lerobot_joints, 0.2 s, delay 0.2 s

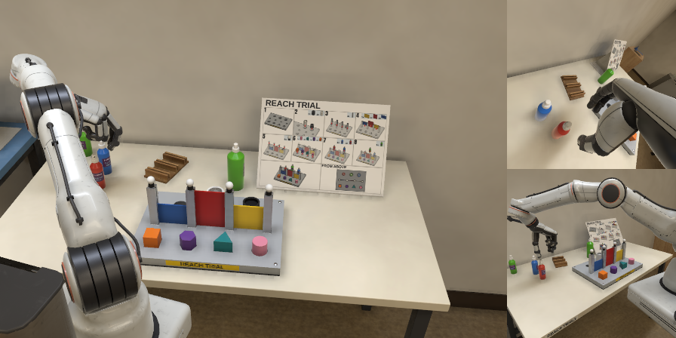R joints -46 54 51 -69 105 77, 644 413 942, 0 -1 -100, 52 -85 1, 70, tips 21 21 176, 33 112 178, 9 112 178, -14 57 94, -30 56 85. Torso joints 505. Base. Camera -462 -430 1736, 80 24 -56, 30 -95 2
{"j1.pos": -46.1, "j2.pos": 53.9, "j3.pos": 51.1, "j4.pos": -69.1, "j5.pos": 105.3, "j6.pos": 77.2, "grip.pos": 51, "thumb_x.pos": 21.2, "thumb_y.pos": 20.9, "thumb_z.pos": 176.5, "index_x.pos": 33.4, "index_y.pos": 111.8, "index_z.pos": 177.9, "middle_x.pos": 9.1, "middle_y.pos": 111.7, "middle_z.pos": 177.5, "ring_x.pos": -14.2, "ring_y.pos": 57.1, "ring_z.pos": 93.9, "little_x.pos": -30.0, "little_y.pos": 55.7, "little_z.pos": 84.6, "t1.pos": 505.0, "forward.pos": 0.0, "left.pos": 0.0, "turn_left.pos": 0.0}

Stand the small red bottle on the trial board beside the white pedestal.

{"j1.pos": -46.8, "j2.pos": 61.8, "j3.pos": 40.2, "j4.pos": -69.7, "j5.pos": 106.9, "j6.pos": 74.7, "grip.pos": 51, "thumb_x.pos": 21.5, "thumb_y.pos": 20.8, "thumb_z.pos": 176.5, "index_x.pos": 33.3, "index_y.pos": 111.9, "index_z.pos": 177.9, "middle_x.pos": 9.0, "middle_y.pos": 111.8, "middle_z.pos": 177.5, "ring_x.pos": -14.3, "ring_y.pos": 57.1, "ring_z.pos": 94.0, "little_x.pos": -29.6, "little_y.pos": 55.8, "little_z.pos": 84.7, "t1.pos": 505.1, "forward.pos": 0.0, "left.pos": 0.2, "turn_left.pos": 0.0}
